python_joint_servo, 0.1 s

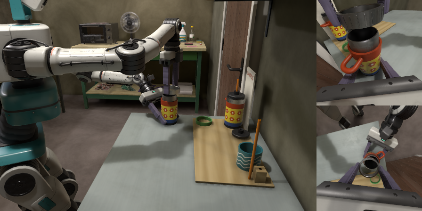R joints 88 25 -71 64 -100 106 -86, 581 -196 169, 0 0 -100, 83 55 0, 75. L joints 54 0 -61 56 -101 43 -43, 583 -188 18, 22 -79 -57, -96 -27 0, 73. Torso joints 350. Camera 75 -1028 489, 43 82 -38, 88 -47 -1
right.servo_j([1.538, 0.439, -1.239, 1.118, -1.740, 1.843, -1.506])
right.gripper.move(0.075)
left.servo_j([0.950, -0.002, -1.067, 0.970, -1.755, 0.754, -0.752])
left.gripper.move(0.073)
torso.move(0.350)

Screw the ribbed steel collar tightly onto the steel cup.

right.servo_j([1.532, 0.414, -1.243, 1.112, -1.741, 1.832, -1.500])
right.gripper.move(0.073)
left.gripper.move(0.067)
